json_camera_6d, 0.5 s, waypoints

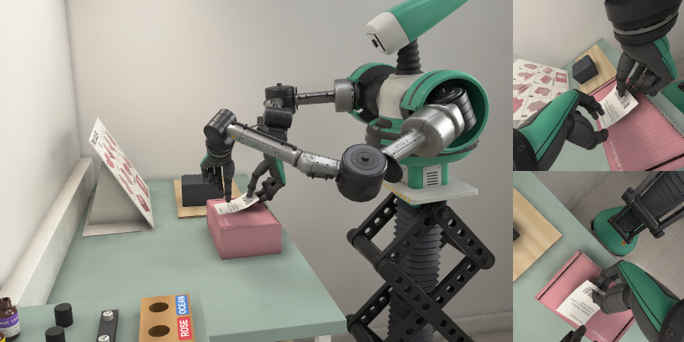R -13 64 1352, -68 73 1, 66 60 45, 0, tips 16 43 122, 23 56 124, 6 56 124, -10 43 56, -22 41 51. L -77 60 1291, 8 97 25, 24 23 -94, 26, tips 15 -27 124, 24 -67 126, 6 -67 125, -10 -40 66, -21 -39 60. Base. Camera 1377, -1 -97 -25
{"right": {"position": [-0.013, 0.064, 1.352], "rotation": [-0.324, -0.317, 0.891, 0.660, 0.599, 0.454], "gripper": 0.000, "thumb": [0.016, 0.043, 0.122], "index": [0.023, 0.056, 0.124], "middle": [0.006, 0.056, 0.124], "ring": [-0.010, 0.043, 0.056], "little": [-0.022, 0.041, 0.051]}, "left": {"position": [-0.077, 0.060, 1.291], "rotation": [0.968, -0.134, 0.213, 0.239, 0.226, -0.944], "gripper": 0.026, "thumb": [0.015, -0.027, 0.124], "index": [0.024, -0.067, 0.126], "middle": [0.006, -0.067, 0.125], "ring": [-0.010, -0.040, 0.066], "little": [-0.021, -0.039, 0.060]}, "base": [0.000, 0.000, 0.000]}

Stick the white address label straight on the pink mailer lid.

{"right": {"position": [-0.012, 0.067, 1.353], "rotation": [-0.325, -0.316, 0.891, 0.660, 0.600, 0.453], "gripper": 0.000, "thumb": [0.017, 0.050, 0.120], "index": [0.023, 0.052, 0.123], "middle": [0.006, 0.052, 0.123], "ring": [-0.010, 0.043, 0.057], "little": [-0.021, 0.041, 0.051]}, "left": {"position": [-0.085, 0.085, 1.336], "rotation": [0.966, -0.134, 0.221, 0.247, 0.227, -0.942], "gripper": 0.026, "thumb": [0.015, -0.026, 0.124], "index": [0.024, -0.067, 0.126], "middle": [0.006, -0.067, 0.125], "ring": [-0.010, -0.040, 0.067], "little": [-0.021, -0.039, 0.060]}, "base": [0.000, 0.000, 0.000]}
